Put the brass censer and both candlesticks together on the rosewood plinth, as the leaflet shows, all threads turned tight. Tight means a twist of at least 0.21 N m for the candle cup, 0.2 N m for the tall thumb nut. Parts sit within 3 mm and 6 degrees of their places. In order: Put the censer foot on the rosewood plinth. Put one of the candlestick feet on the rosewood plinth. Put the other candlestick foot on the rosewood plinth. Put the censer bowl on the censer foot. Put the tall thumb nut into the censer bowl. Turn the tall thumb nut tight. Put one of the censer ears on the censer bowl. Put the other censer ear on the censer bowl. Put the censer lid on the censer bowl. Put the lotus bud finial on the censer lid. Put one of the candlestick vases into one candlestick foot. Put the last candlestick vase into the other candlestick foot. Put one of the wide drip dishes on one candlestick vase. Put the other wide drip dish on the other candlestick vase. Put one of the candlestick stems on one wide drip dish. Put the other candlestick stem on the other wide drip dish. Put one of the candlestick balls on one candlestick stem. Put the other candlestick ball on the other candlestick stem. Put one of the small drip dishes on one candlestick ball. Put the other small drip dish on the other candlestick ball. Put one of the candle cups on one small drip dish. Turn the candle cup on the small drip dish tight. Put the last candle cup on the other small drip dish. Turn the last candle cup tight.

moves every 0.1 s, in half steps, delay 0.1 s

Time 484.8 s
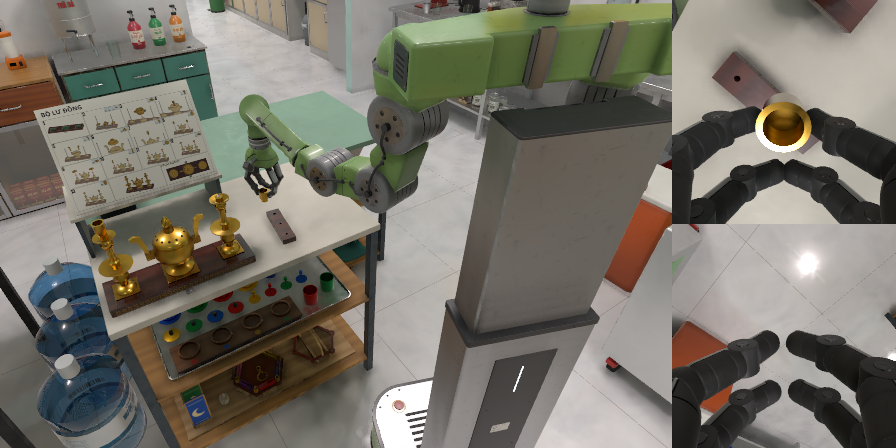C538 R677675550505597524403500523004t519490646i518510646m482510647r482490647e639655480 L438681532500600500405500532023t518519646i518480646m482494642r482507642e491636479

L435420445499466501500
L437420447499466501500
Re501502501 L437422447499468499500e462428488
L437422447499468499500
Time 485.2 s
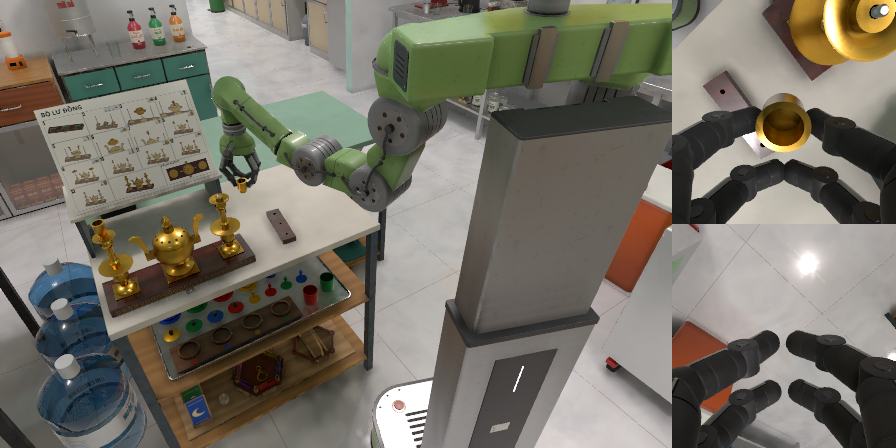C538 R677675549505597524403500523004t519490646i518510646m482510647r482490647e639655480 L426667522500600500401500511023t518519646i518480646m482494642r482507642e486629477

L439426447499470501500
L447450453499476501500
L457476461500484500500
L476510476500490500500
